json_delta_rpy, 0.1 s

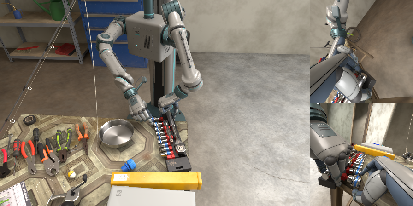R 578 337 721, -14 54 -83, 78 58 25, 23, tips 15 18 122, 15 78 123, 7 34 79, -8 29 71, -18 31 64. L 517 385 722, 16 8 -98, -39 92 1, 24, tips 16 -13 123, 16 -72 123, 7 -33 70, -8 -29 64, -17 -31 56. Camera 1175 740 1427, -65 -41 -64, -52 85 -2

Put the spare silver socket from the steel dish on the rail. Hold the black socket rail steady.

{"right": {"position": {"x": 2.3, "y": -4.3, "z": 0.2}, "rotation": {"roll": -1.3, "pitch": -1.0, "yaw": -0.5}, "grip": 0.23, "index": {"index_x": -0.1, "index_y": -1.9, "index_z": 0.1}, "middle": {"middle_x": -0.2, "middle_y": 0.4, "middle_z": 1.3}}, "left": {"grip": 0.10}}
